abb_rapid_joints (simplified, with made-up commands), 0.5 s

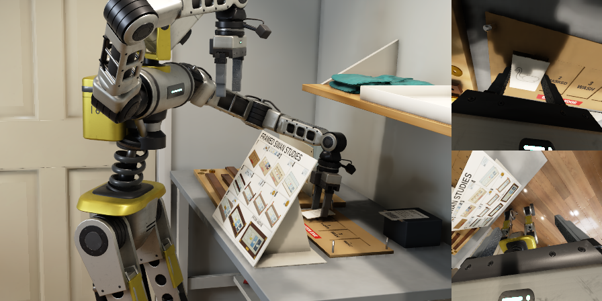R joints 147 43 -107 114 -44 97 -113, 303 -157 435, 0 0 -100, 0 -100 0, 110. L joints 53 50 -65 79 76 -86 -124, 455 319 32, -13 -8 -99, 52 -85 0, 63. Torso joints 450. Base. Camera 743 -1606 600, -29 94 -20, 95 30 3
T_ROB_R: MoveAbsJ [147.2,43.5,-106.5,113.6,-43.6,97.0,-113.1], v10, fine, tool0;
T_ROB_R: g_MoveTo 110.0;
T_ROB_L: MoveAbsJ [53.4,50.5,-65.3,79.1,76.5,-86.1,-124.2], v10, fine, tool0;
T_ROB_L: g_MoveTo 63.3;
Set_torso [450.4];
Set_base [0.0,0.0,0.0];

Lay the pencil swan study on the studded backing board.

T_ROB_R: MoveAbsJ [147.2,43.4,-106.5,113.5,-43.6,97.0,-113.1], v10, fine, tool0;
T_ROB_L: MoveAbsJ [52.6,49.7,-65.6,77.8,76.0,-85.0,-124.8], v30, fine, tool0;
T_ROB_L: g_MoveTo 59.9;
